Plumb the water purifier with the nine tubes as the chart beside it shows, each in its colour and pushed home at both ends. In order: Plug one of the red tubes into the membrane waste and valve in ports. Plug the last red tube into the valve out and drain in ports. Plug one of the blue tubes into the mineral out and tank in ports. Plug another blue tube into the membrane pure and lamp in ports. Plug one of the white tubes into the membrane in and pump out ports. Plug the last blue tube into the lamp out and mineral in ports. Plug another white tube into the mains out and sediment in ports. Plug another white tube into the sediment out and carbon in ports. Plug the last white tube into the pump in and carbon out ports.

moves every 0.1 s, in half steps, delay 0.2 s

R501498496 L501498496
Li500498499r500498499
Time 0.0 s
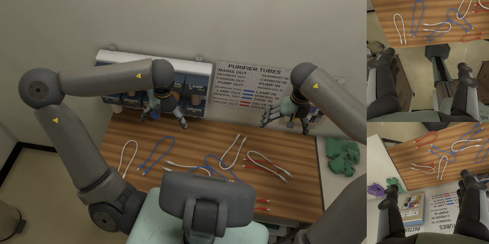C556 R594705382500600500406500534126t500425645i523574647m500574647r477574647e611625308 L488705388501600500594499465126t500576645i523426647m500426647r477426647e421627354

Li500490495r500490495
Li500486493r500486493
Li500480489r500480489
Li500485491r500485491
Li500487491r500487491
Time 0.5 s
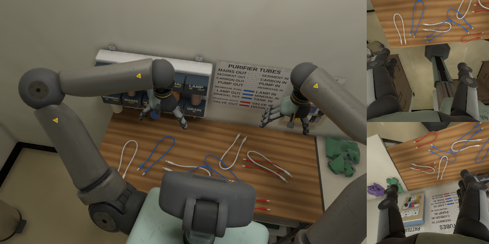C556 R594705382500600500406500534126t500425645i523574647m500574647r477574647e611625308 L488705388501600500594499465126t500576645i523415641m500426647r477415641e421627354

Li500491493r500491493
hold
hold
Ri500503499r500503499
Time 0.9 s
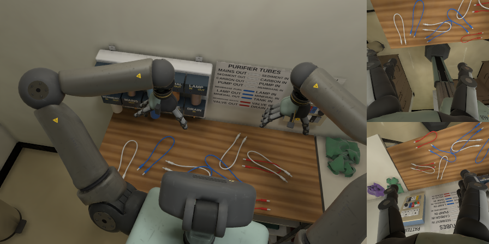C556 R594705382500600500406500534126t500425645i523574647m500574647r477574647e611625308 L488705388501600500594499465126t500576645i523399630m500426647r477399630e421627354

Ri500511495r500511495
Ri500517491r500517491
Ri500519489r500519489
Ri500516489r500516489
Ri500512491r500512491
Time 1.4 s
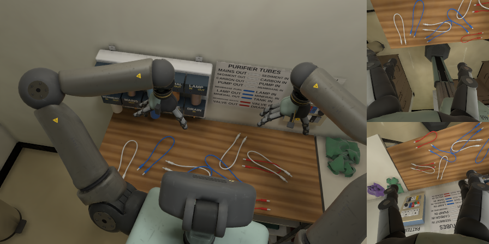C556 R594705382500600500406500534126t500425645i523586641m500574647r477586641e611625308 L488705388501600500594499465126t500576645i523398630m500426647r477398630e421627354

Ri500508493r500508493
Ri500505496r500505496
hold
R501500496502498500500t500504500m500496500 Lt500496500m500504500
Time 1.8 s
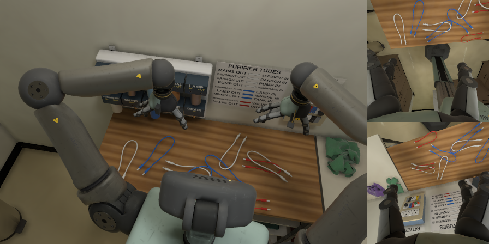C556 R594705382500600500406500534126t500424645i523601630m500574647r477601630e611625308 L488705388501600500594499465126t500576645i523398630m500426647r477398630e421627354

R501500496506498501500t500507500m500493500 Lt500493500m500507500
R501500494508496502500t500510500m500491500 Lt500490500m500510500
R504502493510494502500t500511500m500490500 Lt500490500m500510500
R505504495510492500500t500509500m500490500 Lt500491500m500510500
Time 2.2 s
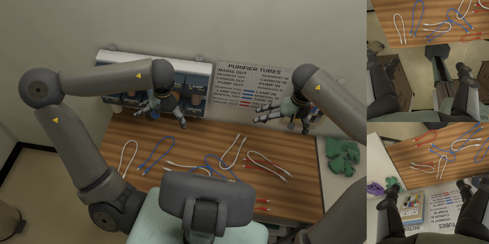C556 R594705382500600502406499533120t500430645i523603629m500568647r477603629e612626307 L488705388501600500594499465121t500570645i523398630m500432647r477398630e421627354

R503504495510492500500t500508499m500489499 Lt500492500m500510500
R501502494512492502500t500506499m500489499 Lt500494500m500511500
R503502495512494502500t500506500m500489500 Lt500494499m500511500
R503502495512494502500t500507500m500490498 Lt500494499m500511498
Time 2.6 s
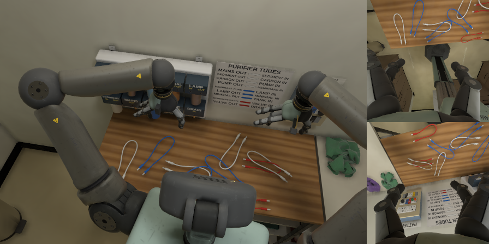C556 R595706382499600510404496527096t500440645i523603629m500555647r477603629e617627302 L488705388501600500594499465097t500560646i523398630m500445647r477398630e421627354

R504502493510492500500t500508500m500489494 Lt500493499m500511493
R504502493510492500500t500509499m500489489 Lt500492500m500511489
R503502495512494502500t500509498m500489486 Lt500491499m500510486
R503502495512494502500t500509495m500490490 Lt500491496m500510490
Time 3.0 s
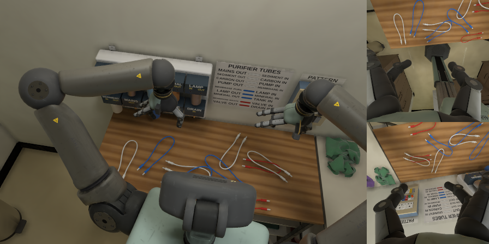C556 R596707381497598518403493521075t500448645i523603629m500540642r477603629e623629297 L488705388501600500594499465075t500553645i523398630m500460643r477398630e421627354

R503502495510492502500t500509492m500490495 Lt500491493m500510495
R503502495510492502500t500509490m500490499e527522487 Lt500491490m500510499
R503502495512494501500t500509488m500489500 Lt500491487m500511499
R503504495512494501500t500509491m500495500 Lt500490490m500505500
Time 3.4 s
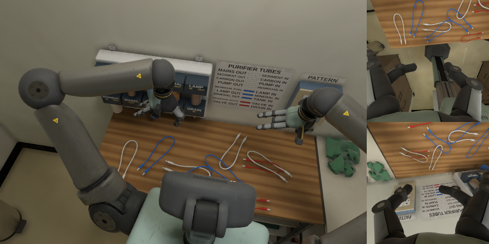C556 R597708381494597526402490516050t500459640i523603629m500527631r477603629e628631292 L488705388501600500594499465052t500542641i523398630m500472631r477398630e421627354

R503502495512492502500t500508495m500495500 Lt500491494m500505500
R501502494510492502500t500507499m500497500 Lt500493498m500504500
R501502494510494500500t500506500 Lt500494500
R503502495512494501500t500507501 Lt500494501
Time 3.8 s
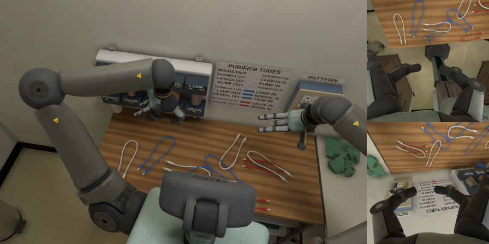C556 R597709380491594534401488509031t500470628i523603629m500519631r477603629e634635288 L488705388501600500594499465032t500530628i523398630m500480631r477398630e421627354

R503502495512492502500t500506500 Lt500494501
R503502495510492502500t500505500 Lt500495500
R503502495510494502500t500504500 Lt500495500
R503504495510494500500t500500499m500498499 Lt500500499m500501499
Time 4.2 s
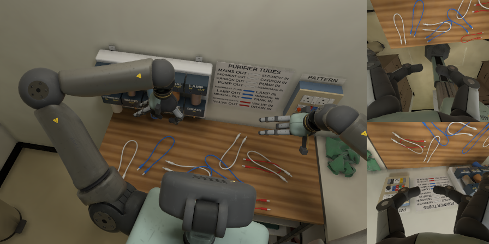C556 R598709380489591541401486503023t500477629i523603629m500517631r477603629e638639283 L488705388501600500594499465023t500524629i523398630m500483631r477398630e421627354

R501504494512492501500t500503498i500497502m500493497r500497502 Lt500498498i500501500m500506497r500501500
R503502495512492502500t500501500i500500501m500499500r500500501 Lt500499500i500499499m500499500r500499499
R503502495510494502500t500502500m500499500 Lt500498500m500501500
R503502495510494500500i500502499m500503501r500502499 Lt500498501i500496496m500497502r500496496
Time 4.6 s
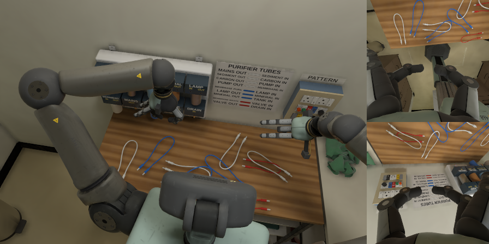C556 R599710379485587547401486496017t500480628i523601630m500514629r477601630e642643278 L488705388501600500594499465017t500521628i523400632m500486629r477400632e421627354

R503504495510492500500
R503504495512492502500t500501500 Lt500499500
R501504494512494502500 Li500496496r500496496
R503502495510494500500 Li500496496r500496496
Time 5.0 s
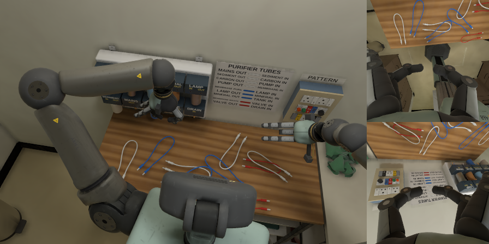C556 R600711379482583553402485490018t500481629i523603629m500516630r477603629e646648274 L488705388501600500594499465018t500519629i523400632m500484631r477400632e421627354

R503502496510492500500
R501504496512492502500
R501504494512494502500
R503502495510494502500e513534484
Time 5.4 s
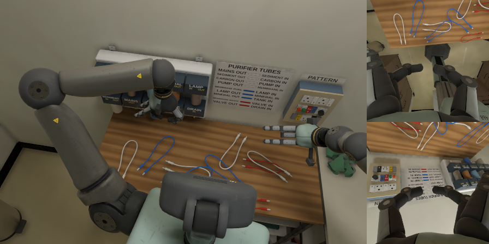C556 R601712378478578559403485483017t500481629i523603629m500516630r477603629e649654269 L488705388501600500594499465018t500519629i523400632m500483631r477400632e421627354

R503502496510494500500
R501502496508496500500
R501500496506496501500
hold
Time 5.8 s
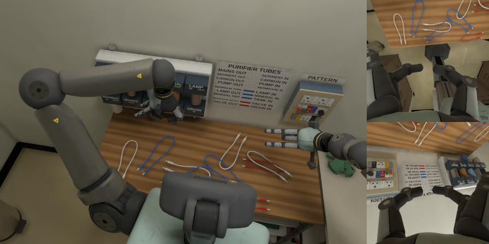C556 R601713378474573563404486477017t500481629i523603629m500516630r477603629e651661265 L489705388500600500594499465018t500519629i523400632m500483631r477400632e421627354

hold
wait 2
R496498497
R495496495 L495498497
hold
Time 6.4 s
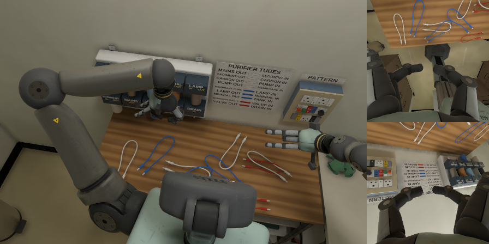C556 R602713378473572564404486476017t500481629i523603629m500516630r477603629e652663263 L489705388500600500594499465018t500519629i523400632m500483631r477400632e421627354

hold
hold
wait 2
L496498499500498500500
L492496500502494500500
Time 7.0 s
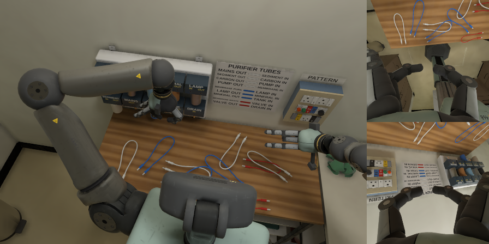C556 R601713378473572564404486476017t500481629i523603629m500516630r477603629e652663263 L488704388500600500594499465018t500519629i523400632m500483631r477400632e420627354

L487494501502492498500
L483492505502488498500e490498490
L478492508504484499500e489496485
L476490509504480499500e487496483
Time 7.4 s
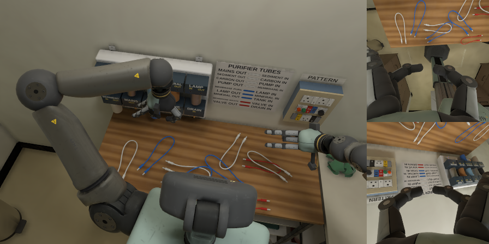C556 R601713378473572564404486476017t500481629i523603629m500516630r477603629e652663263 L486704389501600501595499470018t500519629i523400632m500483631r477400632e419627353

L471488510505478497500e483498482
L467488511505476497500e480498479
L461486510507472497500e476500477
L459484510507468495500e475502472
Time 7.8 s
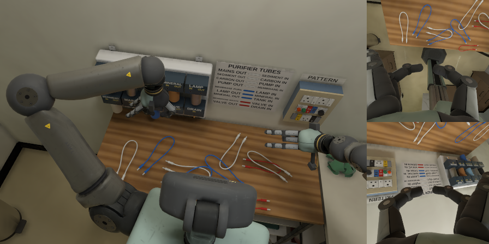C556 R601713378473572564404486476017t500481629i523603629m500516630r477603629e652663263 L481702391502600504599498485018t500519629i523400632m500483631r477400632e416627349

L457486509506464493500e472502470
L453486511506462493500e470504469
L449486510506462493500e470506469
L447488509506458491500e466510466
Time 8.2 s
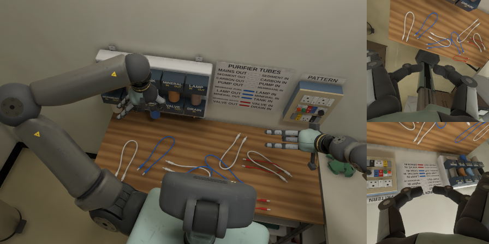C556 R601713378473572564404486476017t500481629i523603629m500516630r477603629e652663263 L472699394505599509599494511018t500519629i523400632m500483631r477400632e409627342

L447490507504456489500e464514466
L448492505503456486500e464518466
L448494503503454486500e465520464
L447496501503452484500e465524464
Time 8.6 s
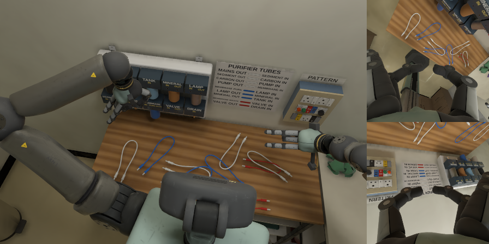C556 R601713378473572564404486476017t500481629i523603629m500516630r477603629e652663263 L460696397509598515590485542018t500519629i523400632m500483631r477400632e401630335

L449500500502452482500e462530466
L451504498498452481500e463532470
L455508499496450479500e465536472
L459512500496450479500e465542474
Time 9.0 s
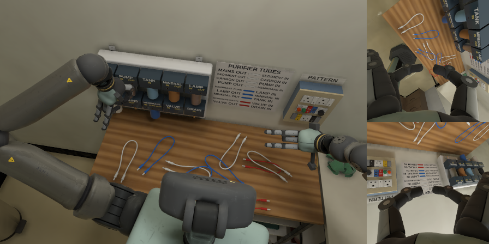C556 R601713378473572564404486476017t500481629i523603629m500516630r477603629e652663263 L449696397516597520566474570018t500519629i523400632m500483631r477400632e392636326

L466516497495452476500e468546477
L472518496493454476500e470548479
R500498498 L478522497491454476500e472550486
L486524499489456475500e473552492
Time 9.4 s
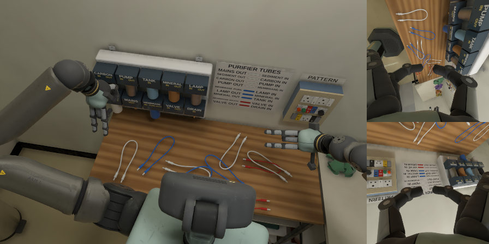C556 R601713378473572564404486476017t500481629i523603629m500516630r477603629e652663263 L441699398525594524530469590018t500519629i523400632m500483631r477400632e384646320

L494526499487458473500e476556497
L500528500485458474500e479554502
L508528500485460474500e484554507
L516528501483462474500e487556514
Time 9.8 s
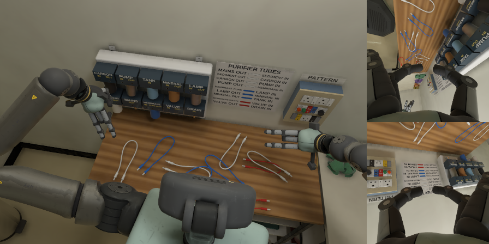C556 R601713378473572564404486476017t500481629i523603629m500516630r477603629e652663263 L439705398536590526493475597018t500519629i523400632m500483631r477400632e377658317

L522526503483466476500e490554518
L528524504482468478500e495552525
L536522503480470479500e499546533
L540520504480472479500e501544533
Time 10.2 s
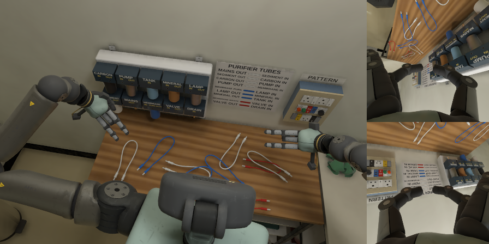C556 R601713378473572564404486476017t500481629i523603629m500516630r477603629e652662263 L443712399546585525463493592018t500519629i523400632m500483631r477400632e374670319

L542516505479474481500e503540535
L546512504479476483500e508532540
L549510502478476487500e509526545
L549508502480478490500e511520545
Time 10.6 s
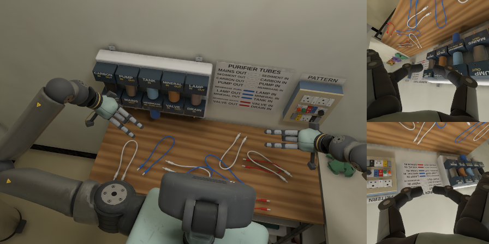C556 R601713378473572564404486476017t500481629i523603629m500516630r477603629e652663263 L452716401553582522444514582018t500519629i523400632m500483631r477400632e374680326

L549506502482478490500e514514542
L547502502483478492500e514508540
L543500501483480494500
L541498500482480496500
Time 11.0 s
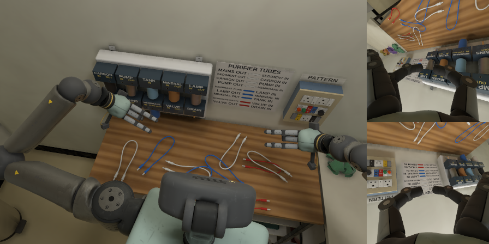C556 R601713378473572564404486476017t500481629i523603629m500516630r477603629e652663263 L463718402556581519433531568018t500519629i523400632m500483631r477400632e377684335

L539496500484480497500
L535496499486480499500e520490533
Re501504504 L531496498487480501500e516478530
L527494499489480502500e517478526
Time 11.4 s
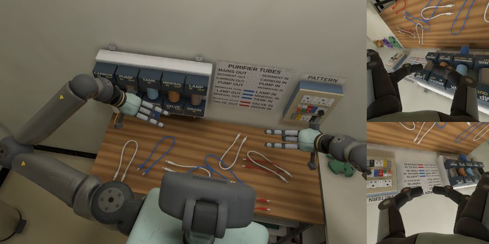C556 R601713378473572564404486476017t500481629i523603629m500516630r477603629e652663263 L472718403555582517425540552018t500519629i523400632m500483631r477400632e380685343

L524490501489478502500e519472524
L520490500491480504500e516468522
L514494501491480504500e516472520
L510494500493480505500e515476517
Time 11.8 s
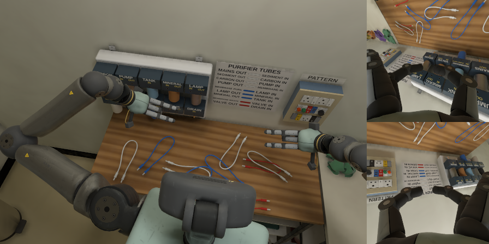C556 R601713378473572564404486476017t500481629i523603629m500516630r477603629e652663263 L477717404551584518417543536018t500519629i523400632m500483631r477400632e384680349

L508492502495482503500e516474513
L506492501495482503500e512474511
L504492501495482503500e511474508
L502492502497482504500e511474506
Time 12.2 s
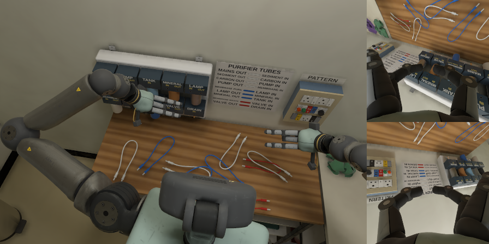C556 R601713378473572564404486476017t500481629i523603629m500516630r477603629e652663263 L480716405546587520412542521018t500519629i523400632m500483631r477400632e386674352

L500492502499484504500e509474504
L498492502499484504500e506476501
L496494501500486502500e506480499
L496494501498488502500
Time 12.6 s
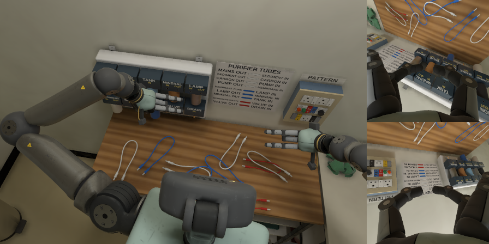C556 R601713378473572564404486476017t500481629i523603629m500516630r477603629e652663263 L480714405540588524409540508018t500519629i523400632m500483631r477400632e388669353

L496494501500488502500
L496494501500490502500e506484501
L496494501500492502500
L498494500500494502500
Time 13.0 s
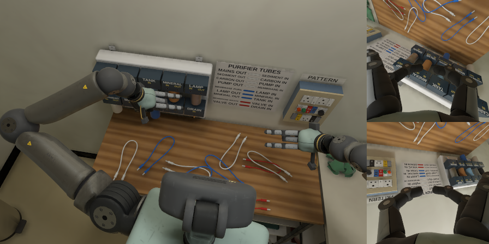C556 R601713378473572564404486476017t500481629i523603629m500516630r477603629e652663263 L479714406536589527408538499018t500519629i523400632m500483631r477400632e389665353

L498496500500496500500
hold
hold
hold
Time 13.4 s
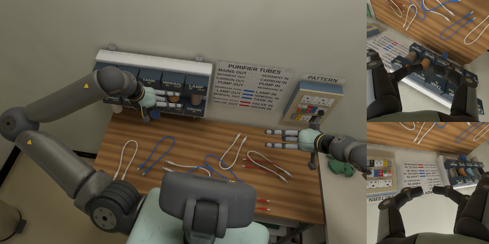C556 R601713378473572564404486476017t500481629i523603629m500516630r477603629e652663263 L478713407535589528407538495018t500519629i523400632m500483631r477400632e390663353

R498502498e500504502 L499504496e502498498
R498516498e500516502 L499516496e502510498
R500532498e500532502 L500530498e502528500
R500544498e500542502 L500544498e502542502
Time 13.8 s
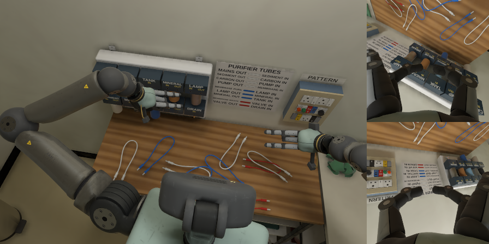C556 R601714378473572564404486476017t500481629i523603629m500516630r477603629e652664263 L478714407535589528407538495018t500519629i523400632m500483631r477400632e390663353

R500550498e502548502 L498552498e501548504
R498544498e502544502 L498546498e502544502
R498542498e500542502 L498542498e502540502
R499540496e500540502 L499538496e502540502
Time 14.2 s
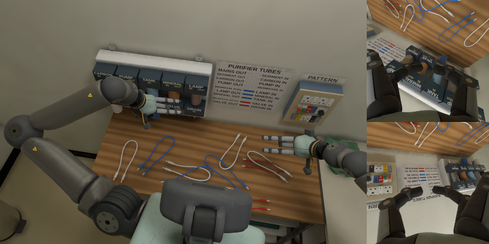C556 R601724378473572564404486476017t500481629i523603629m500516630r477603629e652672263 L478724407535590528407538495018t500519629i523400632m500483631r477400632e390672353

R499538496e500538502 L499538496e502538502
R498534498e500536502 L500534498e504534503
R498528498e498534502 L500526498e505532503
Re498518502 L498510498
